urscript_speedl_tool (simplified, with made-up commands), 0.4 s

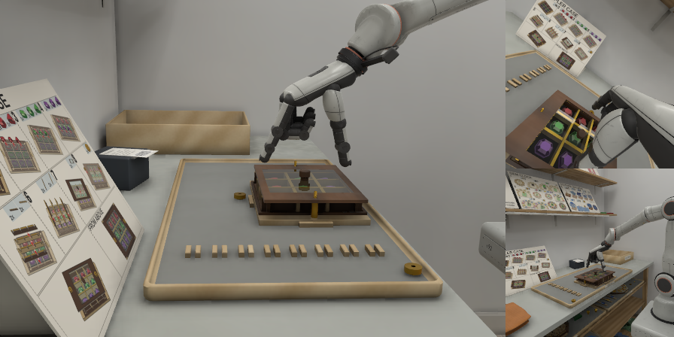R 109 219 1029, -4 100 -3, -100 -5 -8, 97, tips 21 -14 176, 21 148 176, 9 62 105, -14 57 94, -30 55 84. Base. Camera 332, 0 23 97, 100 -2 0

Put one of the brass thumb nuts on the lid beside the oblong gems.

speedl(in_tool([-0.004, 0.012, -0.001, 0.00, 0.01, -0.13]), a=5)
rq_move(102)
set_thumb([0.000, 0.037, 0.002])
set_index([0.000, -0.028, 0.002])
set_middle([0.000, 0.000, 0.000])
set_ring([0.000, 0.000, 0.000])
set_little([0.000, 0.000, 0.000])
set_base([0.000, 0.000, 0.000])
